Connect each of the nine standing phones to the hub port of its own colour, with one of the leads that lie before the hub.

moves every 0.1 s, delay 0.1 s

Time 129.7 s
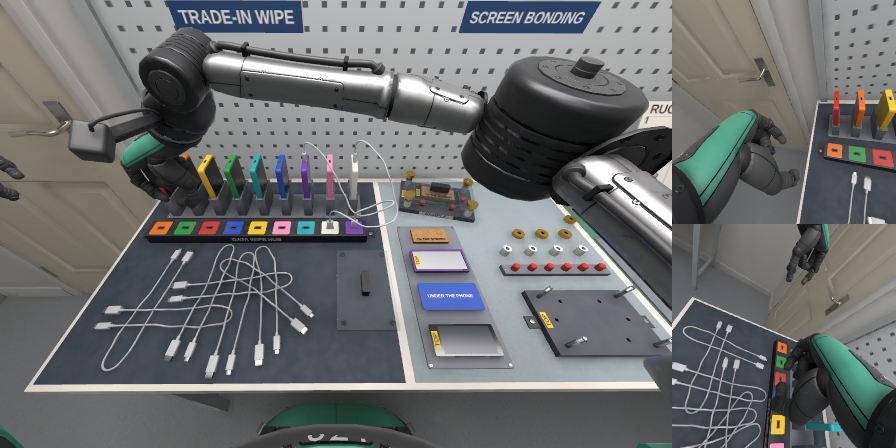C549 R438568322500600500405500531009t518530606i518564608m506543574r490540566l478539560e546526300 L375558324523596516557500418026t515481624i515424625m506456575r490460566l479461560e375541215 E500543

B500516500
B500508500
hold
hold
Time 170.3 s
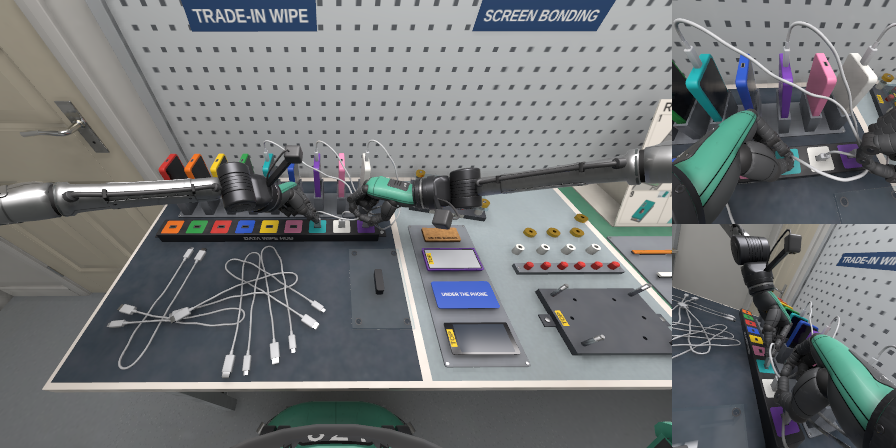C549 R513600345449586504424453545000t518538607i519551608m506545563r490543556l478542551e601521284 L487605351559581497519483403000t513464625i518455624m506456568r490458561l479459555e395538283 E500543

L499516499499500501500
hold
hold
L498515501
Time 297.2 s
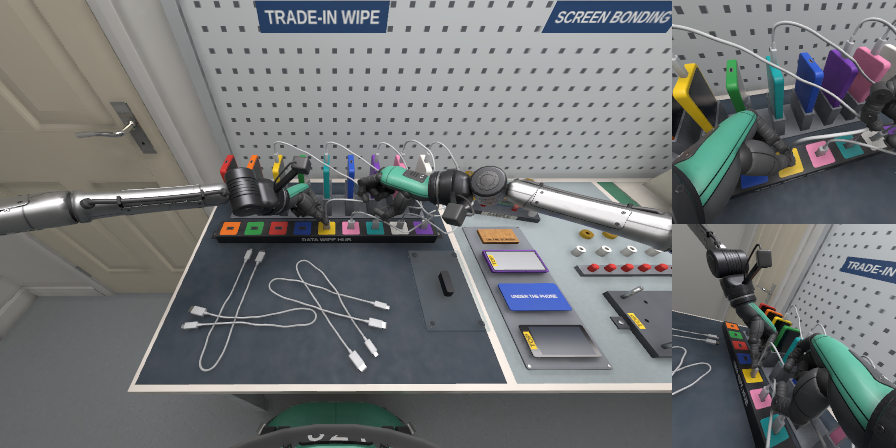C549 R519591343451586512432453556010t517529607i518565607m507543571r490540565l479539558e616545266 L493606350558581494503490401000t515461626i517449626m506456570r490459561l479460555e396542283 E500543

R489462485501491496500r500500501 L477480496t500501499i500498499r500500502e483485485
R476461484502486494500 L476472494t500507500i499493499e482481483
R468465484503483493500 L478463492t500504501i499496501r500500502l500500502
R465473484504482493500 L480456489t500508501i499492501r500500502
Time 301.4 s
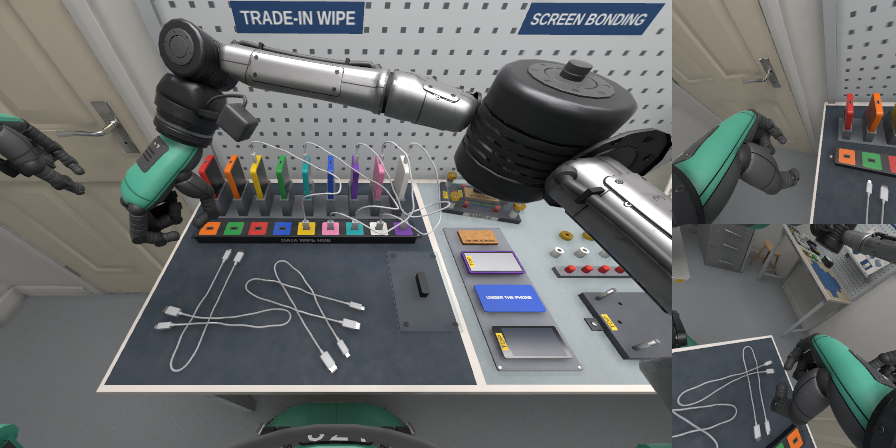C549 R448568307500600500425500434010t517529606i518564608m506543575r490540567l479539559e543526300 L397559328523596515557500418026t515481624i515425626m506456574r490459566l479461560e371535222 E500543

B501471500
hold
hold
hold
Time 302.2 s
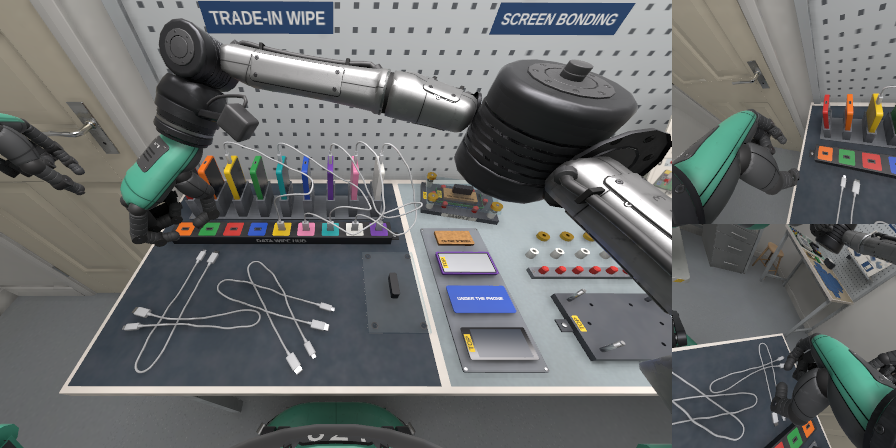C549 R448568307500600500425500434010t517529606i518564608m506543575r490540567l479539559e543526300 L397559328523596515557500418026t515481624i515425626m506456574r490459566l479461560e372535222 E500543

hold
hold
hold
R501500500
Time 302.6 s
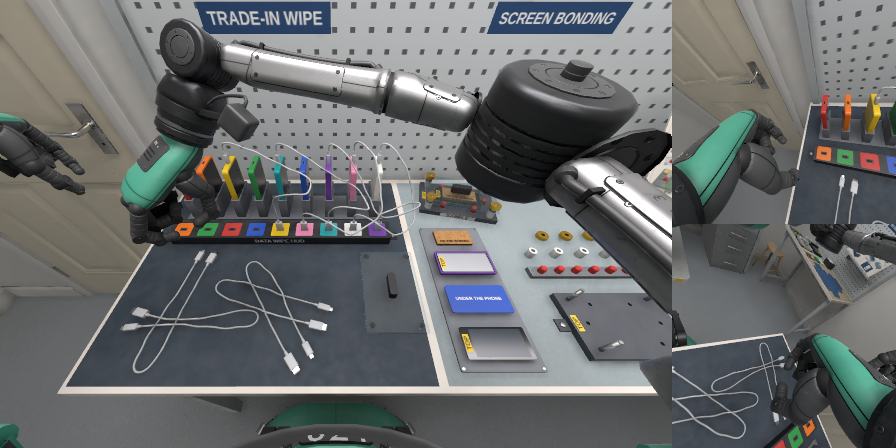C549 R448568307500600500425500434010t517529606i518564608m506543575r490540567l479539559e543526300 L397559328523596515557500418026t515481624i515425626m506456574r490459566l479461560e371535222 E500543

R501506500
R501513499
R501522498
R501528499
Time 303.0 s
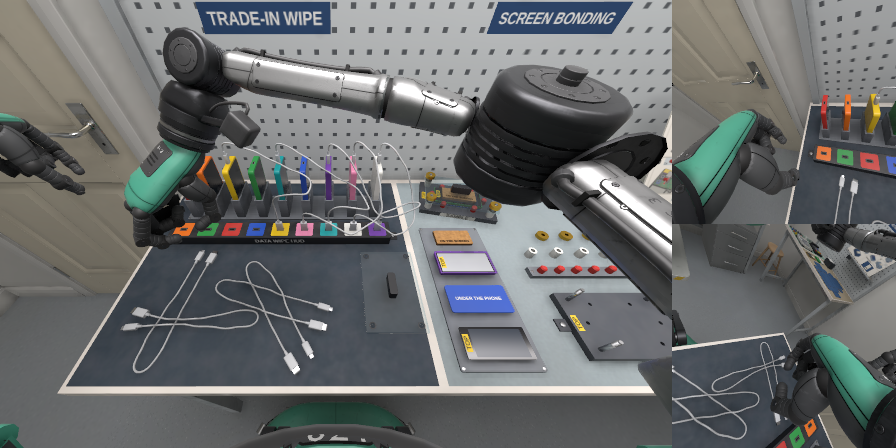C549 R448571307500600500425500434010t517529606i518564608m506543575r490540567l479539559e542528300 L397558328523596515557500418026t515481624i515425626m506456574r490459566l479461560e371535222 E500543

R501537499e502517501
R501543498e502519500
R502547498e503521499
R502545498e501526498
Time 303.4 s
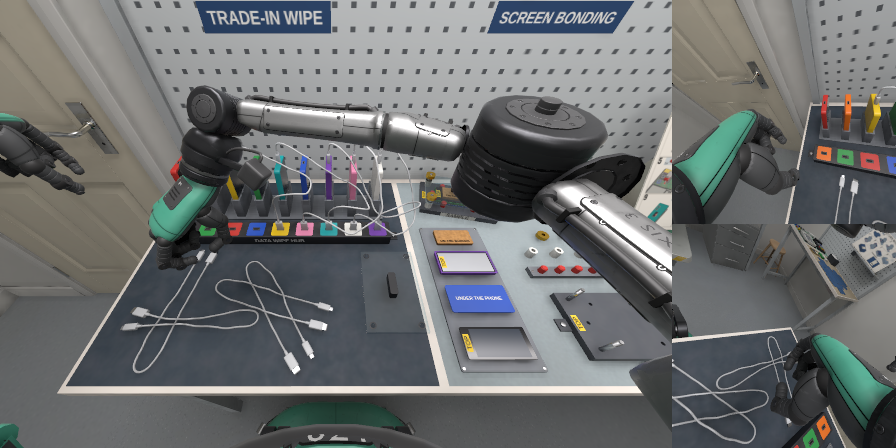C549 R449585306500600500425500434010t517529606i518564608m506543575r490540567l479539559e543534300 L397558328523596515557500418026t515481624i515425626m506456574r490459566l479461560e371535222 E500543

R501539498e501529497
R501532498
R501523499
R501515500
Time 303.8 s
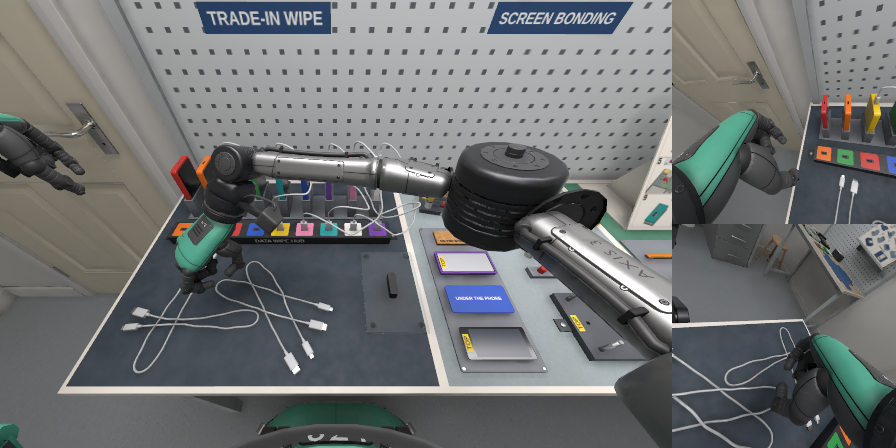C549 R449601305500600500425500434010t517529606i518564608m506543575r490540567l479539559e544545299 L397558328523596515557500418026t515481624i515425626m506456574r490459566l479461560e371535222 E500543

R500508499
hold
hold
hold
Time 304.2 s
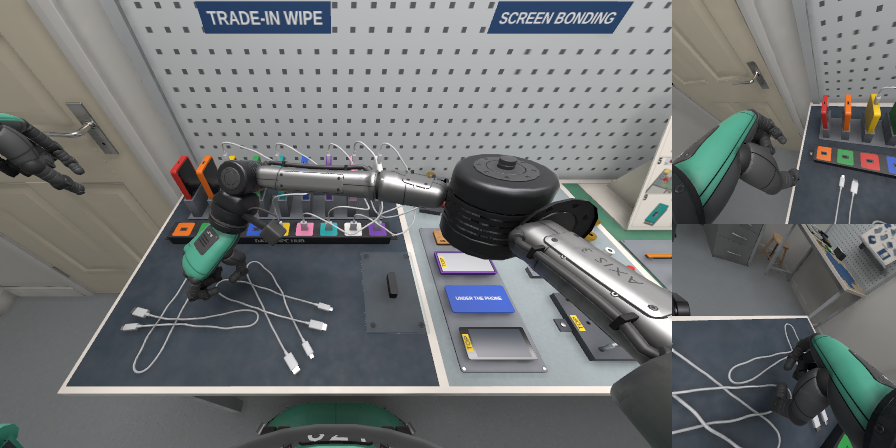C549 R449606305500600500425500434010t517529606i518564608m506543575r490540567l479539559e544547299 L397558328523596515557500418026t515481624i515425626m506456574r490459566l479461560e371535222 E500543

hold
R501507501
R501515501
R502522501e500519495
R502524501
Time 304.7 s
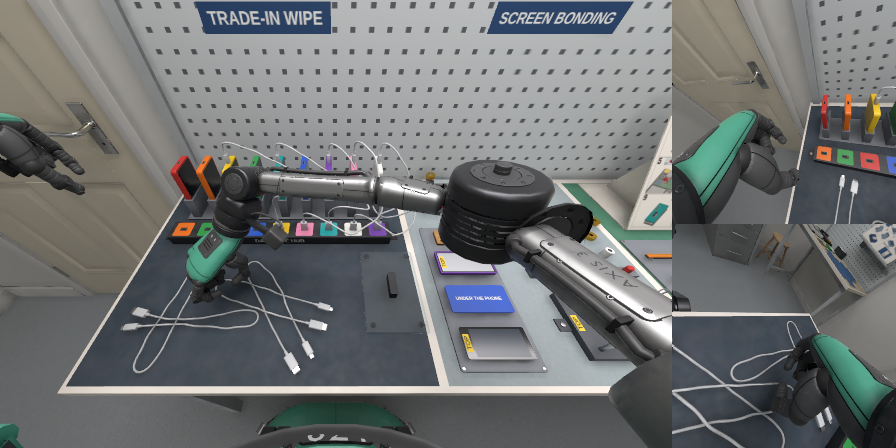C549 R450610306500600500425500434010t517529606i518564608m506543575r490540567l479539559e543549299 L397558328523596515557500418026t515481624i515425626m506456574r490459566l479461560e371535222 E500543

R502525501
R501523501
R501519500
R501515500
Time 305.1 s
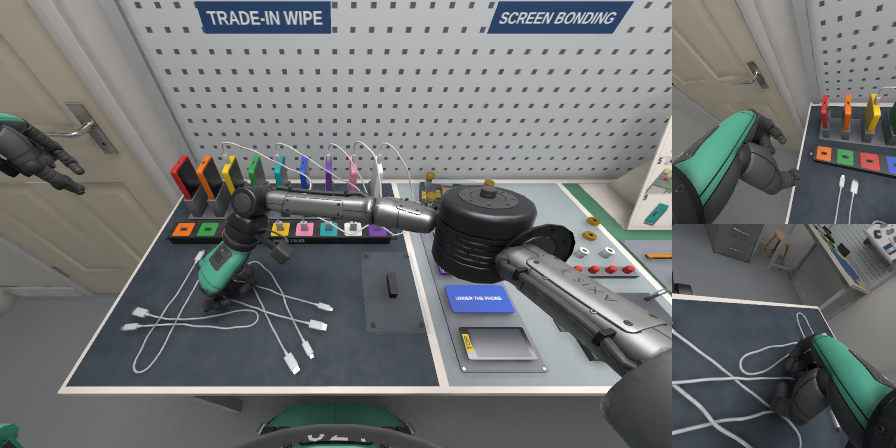C549 R450620306500600500425500434010t517529606i518564608m506543575r490540567l479539559e543556296 L397558328523596515557500418026t515481624i515425626m506456574r490459566l479461560e371535222 E500543

R500511500
R500508501
hold
hold
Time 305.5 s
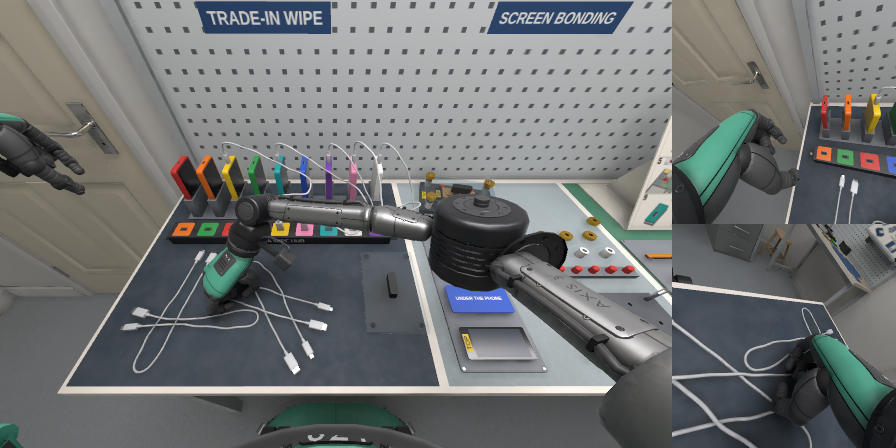C549 R450624306500600500425500434010t517529606i518564607m506543575r490540567l479539559e542558295 L397558328523596515557500418026t515481624i515425626m506456574r490459566l479461560e371535222 E500543

hold
R500502500t500501500
R500504500
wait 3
Rt500505500i500496501
hold
Ri500496501
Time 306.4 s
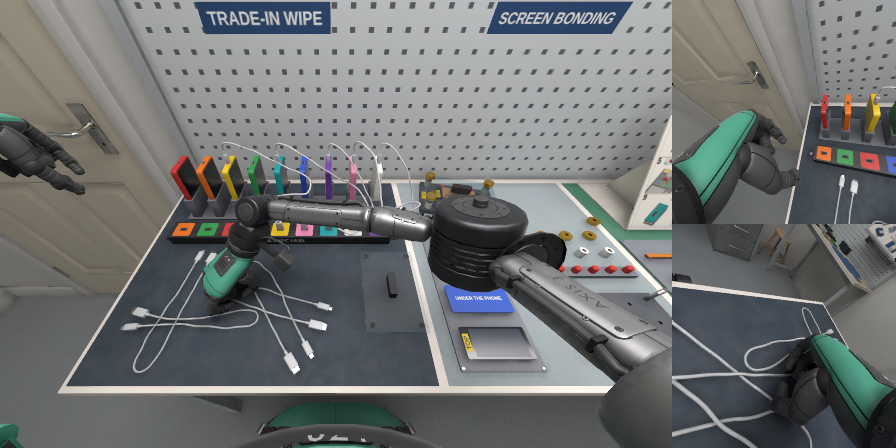C549 R450624306500600500425500434007t517531606i518563607m506543574r490540567l479539559e541559295 L397558328523596515557500418026t515481624i515425626m506456574r490459566l479461560e371535222 E500543

Ri500496501
Ri500496501
R502504501500500500500t500502500i500496500
R502504501t500503500i500496500
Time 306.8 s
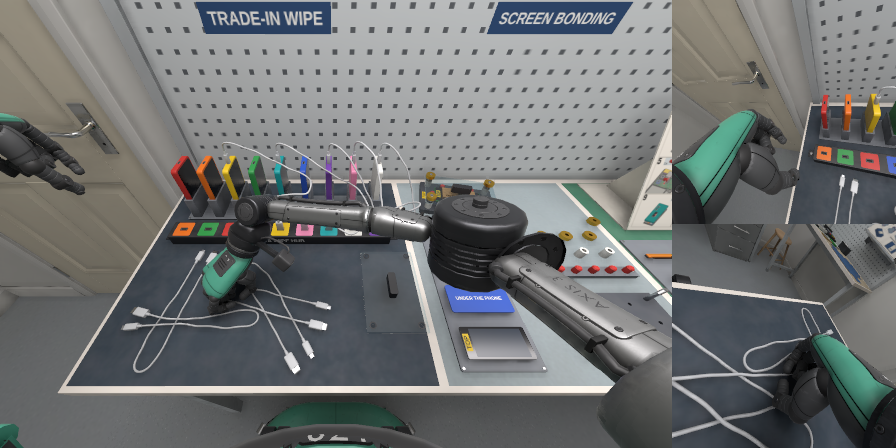C549 R450624306500600500425500434002t517534606i518559607m506543574r490540567l479539559e541559295 L397558328523596515557500418026t515481624i515425626m506456574r490459566l479461560e371535222 E500543

Ri500496501
Rt500503500i500496501
Ri500496501
Rt500503500i500496500
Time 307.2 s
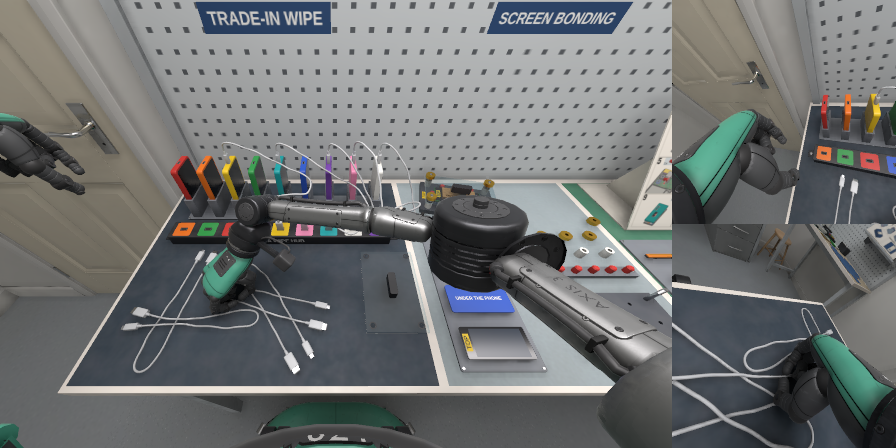C549 R450624306500600500425500434000t517537606i519555607m506543574r490540567l479539559e542559295 L397558328523596515557500418026t515481624i515425626m506456574r490459566l479461560e371535222 E500543

Ri500496500
Rt500504500
Ri500496500
Rt500504500
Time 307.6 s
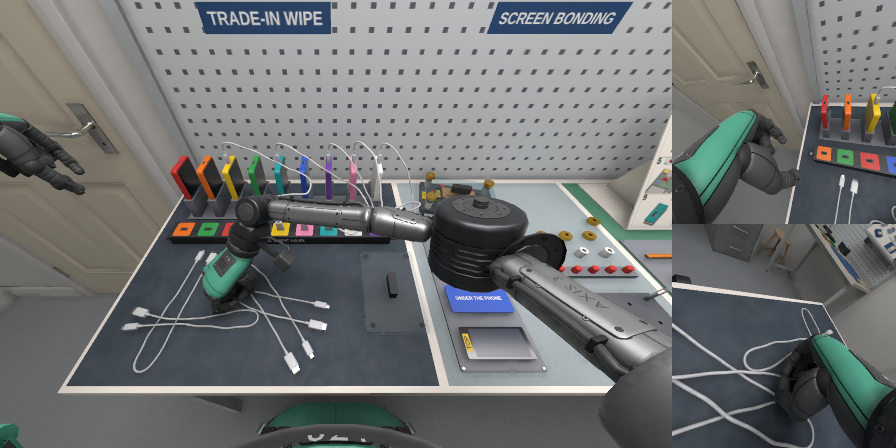C549 R450624306500600500425500434000t518539606i519553607m506543574r490540567l479539559e542559295 L397558328523596515557500418026t515481624i515425626m506456574r490459566l479461560e371535222 E500543

Rt500504500
Rt500501499i500499500r500500499
Rt500503497i501497498m500500498r500500498l500500499
Rt500504497i501496498m500500497r500500497l501500497
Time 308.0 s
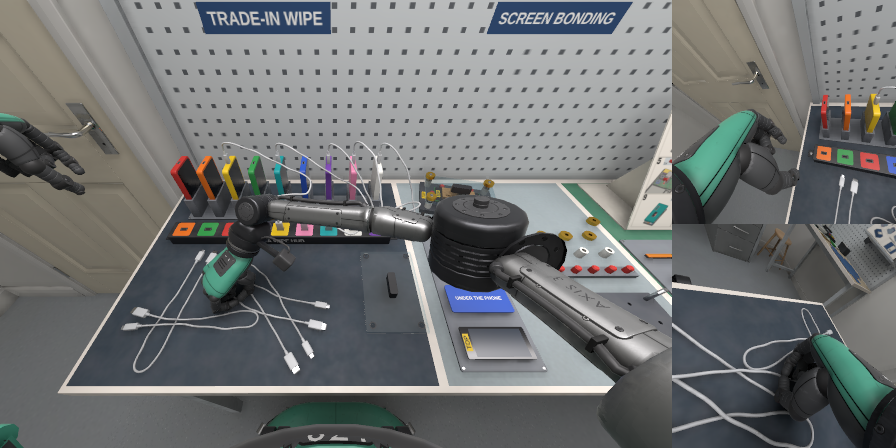C549 R450624306500600500425500434000t518540607i519553608m506543574r490540566l479539559e542559296 L397558328523596515557500418026t515481624i515425626m506456574r490459566l479461560e371535222 E500543

Rm500500497r500500497
Rm500500497r500500497l501500497
Rm500500497r500500497
Rm500500497r500500497l500500498
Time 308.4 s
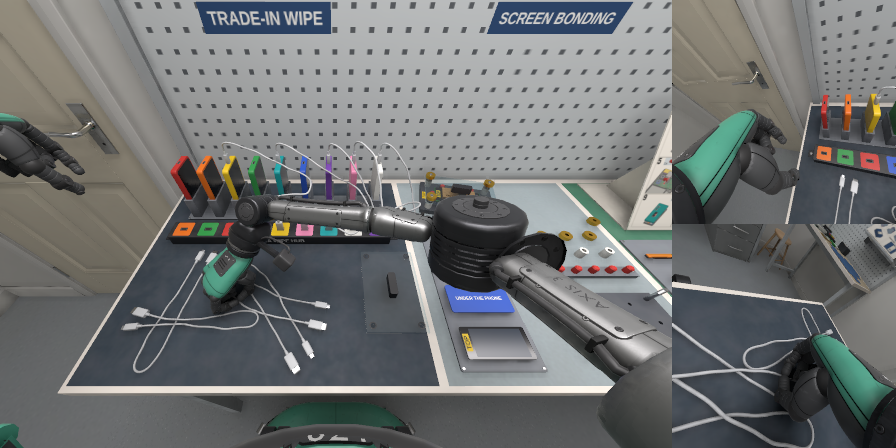C549 R450624306500600500425500434000t518540606i519553607m507543570r490540562l479539556e542559295 L397558328523596515557500418026t515481624i515425626m506456574r490459566l479461560e371535222 E500543

Rm500500497r500500497l500501498
Rm500500497
R502502501m500500497r500501498l500501499
R502499501m500501498l500501499
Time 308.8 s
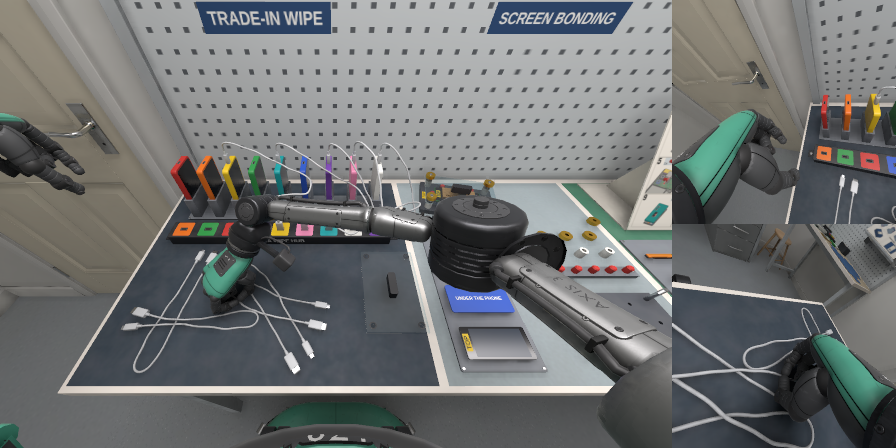C549 R450624306500600500425500434000t518540606i519553607m507544566r490540559l479540553e542559295 L397558328523596515557500418026t515481624i515425626m506456574r490459566l479461560e371535222 E500543

R501495500m500501498
R500491500r499501499l500501499
R500487499
R501484499r500501499
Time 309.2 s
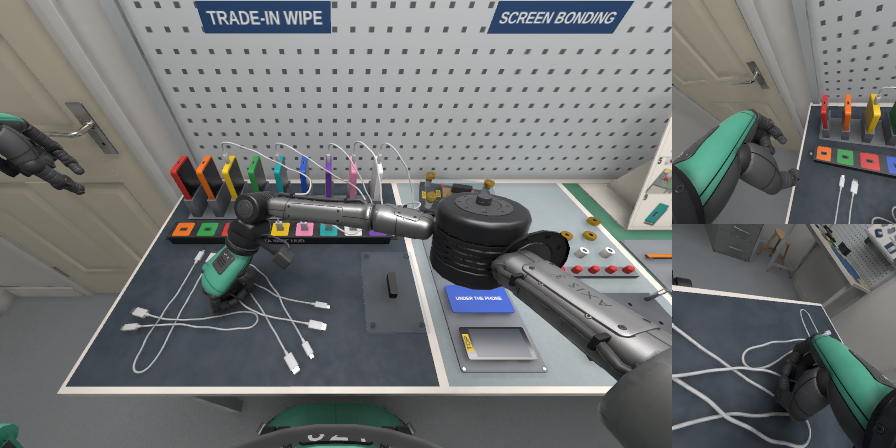C549 R450621306500600500425500434000t518539607i519553608m507545564r490541558l478541552e542558296 L397558328523596515557500418026t515481624i515425626m506456574r490459566l479461560e371535222 E500543

R501479498499502501500r500501499
R501473495499505501500
R502465493499509501500
R504456491498512502500
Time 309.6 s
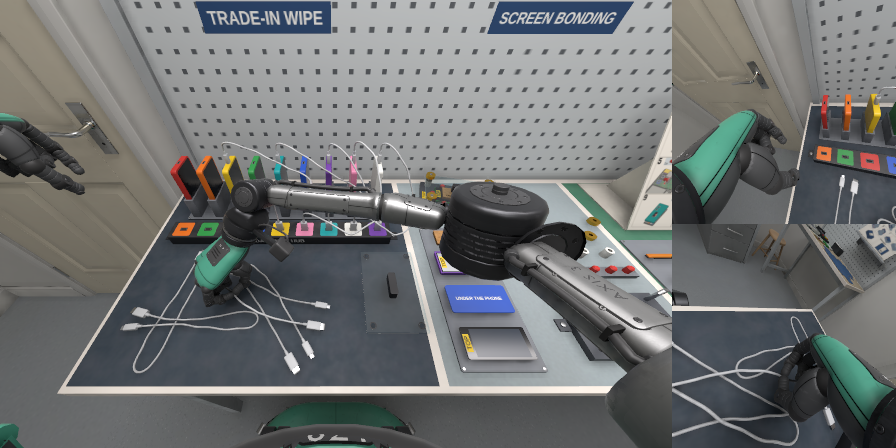C549 R451612305499600500422499437000t518539607i519553608m507545564r490542557l478542552e545555297 L397558328523596515557500418026t515481624i515425626m506456574r490459566l479461560e371535222 E500543

R510452492498515503500
R516451496498517504500e538478505
R521452499498519504500e541475503
R524453502497520504500e541476500
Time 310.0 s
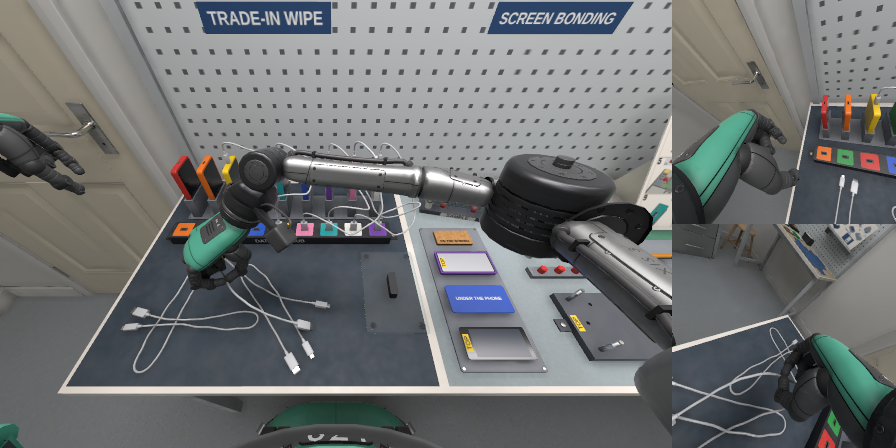C549 R455593302494600499410494456000t518539607i519553608m507545564r490542557l478542552e557548300 L397558328523596515557500418026t515481624i515425626m506456574r490459566l479461560e371535222 E500543

R523454503497520504500e539477497
R521452504498519505500e534476495
R516449505499518505500e528475494
R512449507499517505500e522475494
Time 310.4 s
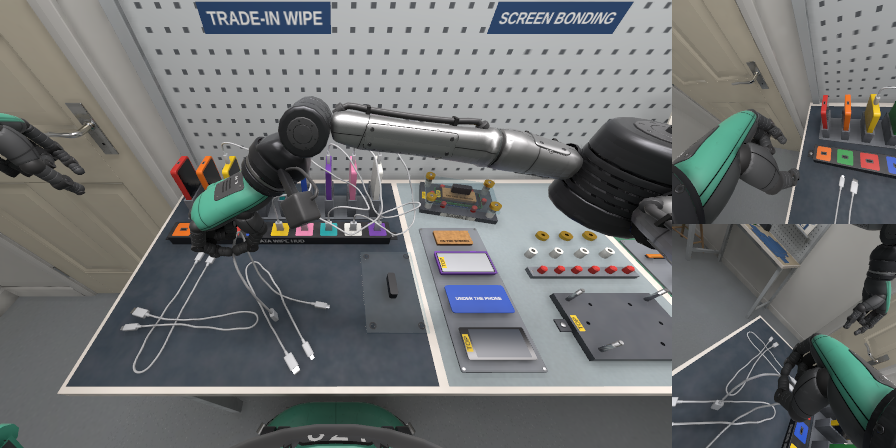C549 R463574304487599499402487483000t518539607i519553608m507545564r490542557l478542552e573538299 L397558328523596515557500418026t515481624i515425626m506456574r490459566l479461560e371535222 E500543

R507448508499516505500e515475495
R505448509500515505500e511475495
R503447509500514505500e508474495
R503447509500514505500
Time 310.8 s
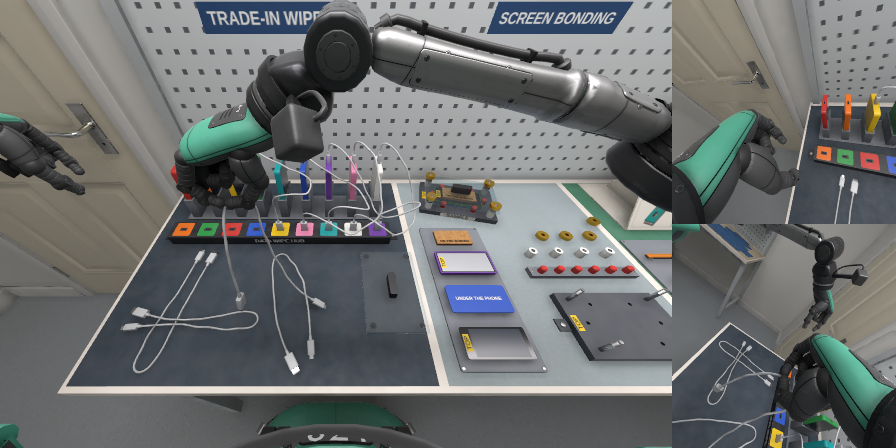C549 R466552307480598503402480505000t518539607i519553608m507545564r490542557l478542552e581528296 L397558328523596515557500418026t515481624i515425626m506456574r490459566l479461560e371535222 E500543

R503450508500514505500
R503453508501513505500
R502458507501512505500
R502463507500511504500e502480494
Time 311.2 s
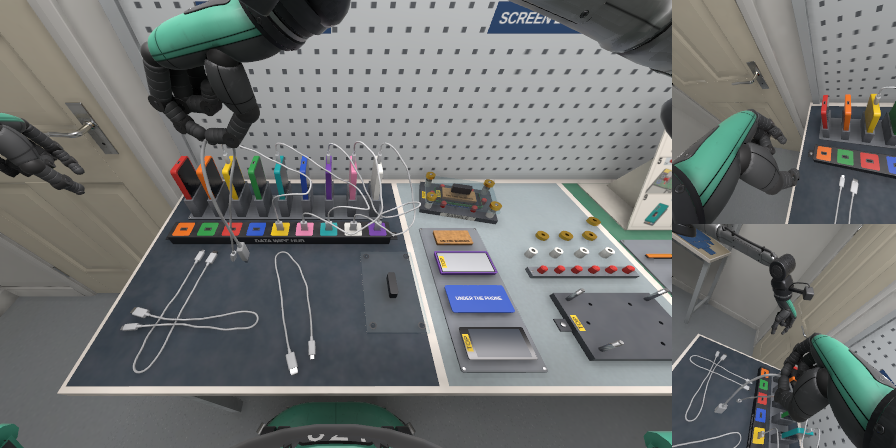C549 R467532311474596508407472523000t518539607i519553608m507545564r490542557l478542552e583518294 L397558328523596515557500418026t515481624i515425626m506456574r490459566l479461560e371535222 E500543

R502469506500509503500e501481494
R501474504500507503500
R501481503501505502500
R501486502501504502500
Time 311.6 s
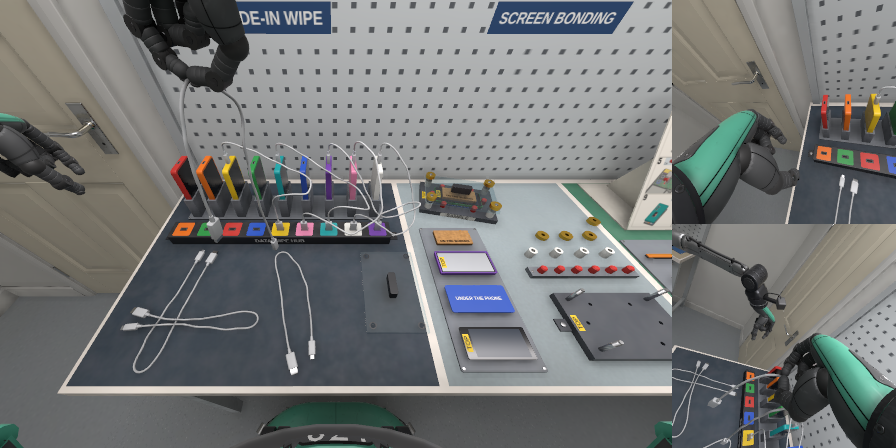C549 R467520313470595512412468534000t518539607i519553608m507545564r490542557l478542552e583510292 L397558328523596515557500418026t515481624i515425626m506456574r490459566l479461560e371535222 E500543

R501491502
hold
hold
hold
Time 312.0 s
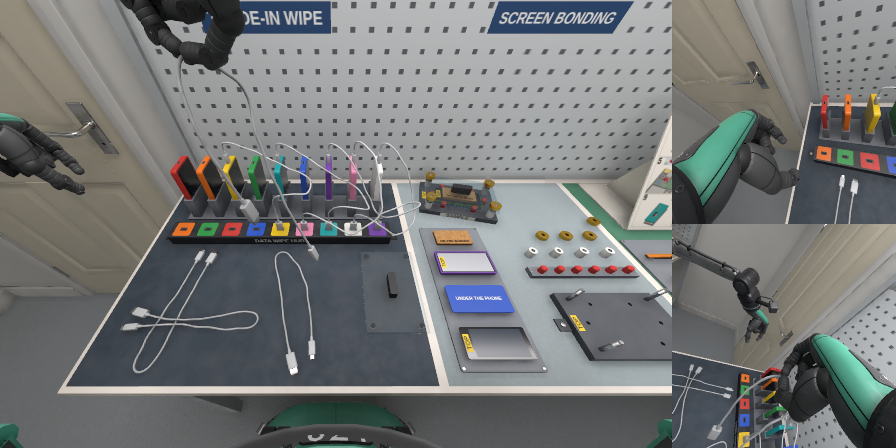C549 R468517314469594513413467536000t518539607i519553608m507545564r490542557l478542552e583509291 L397558328523596515557500418026t515481624i515425626m506456574r490459566l479461560e371535222 E500543

hold
hold
hold
hold
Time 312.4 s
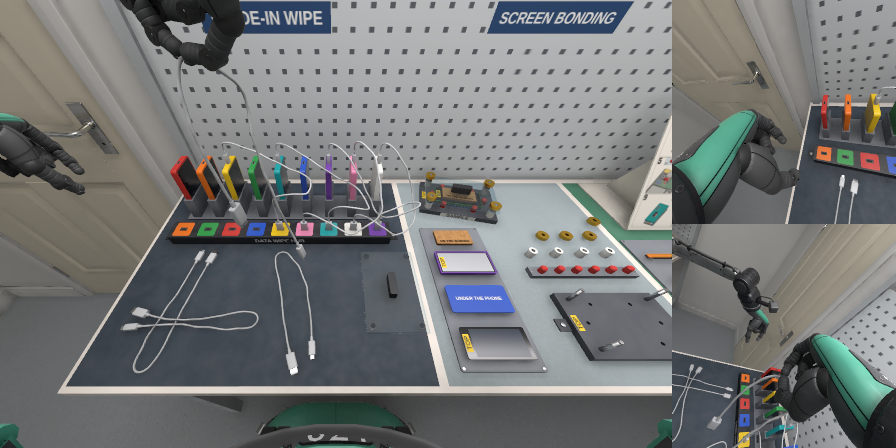C549 R468517314469594513413467536000t518539607i519553608m507545564r490542557l478542552e583509291 L397558328523596515557500418026t515481624i515425626m506456574r490459566l479461560e371535222 E500543

hold
hold
hold
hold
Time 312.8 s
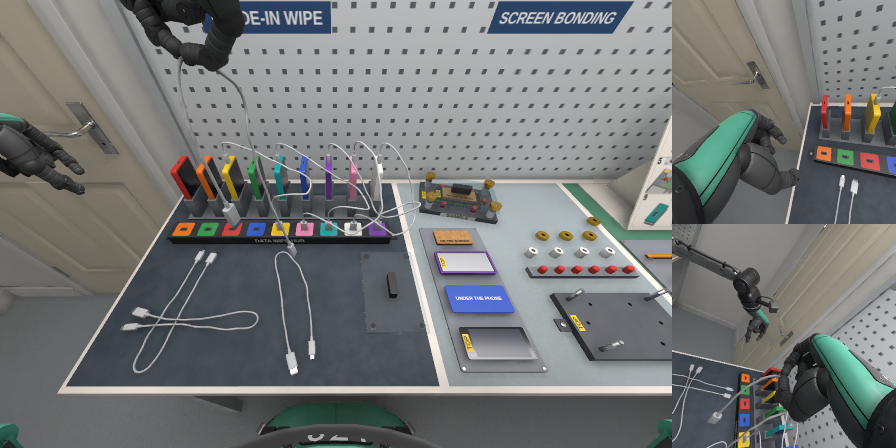C549 R468517314470594513413467536000t518539607i519553608m507545564r490542557l478542552e583509291 L397558328523596515557500418026t515481624i515425626m506456574r490459566l479461560e371535222 E500543

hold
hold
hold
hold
